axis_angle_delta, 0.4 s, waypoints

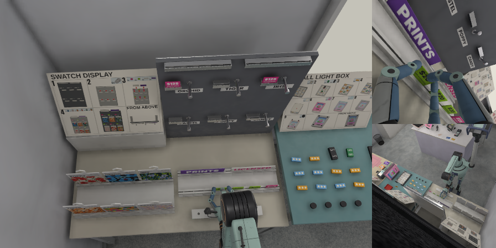R 513 23 56, 98 0 -18, 9 -86 50, 36, tips 0 -37 147, -6 -3 134, -29 18 147. Base. Camera 207 200 1425, 41 -2 -91, -5 -100 0

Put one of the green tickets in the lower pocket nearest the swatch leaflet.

position: 0.0 0.0 1.5; gripper: 2.2; thumb: 0.0 0.4 0.0; index: 0.0 0.0 0.0; middle: 0.4 -0.5 -0.2
base: -0.1 0.0 0.0
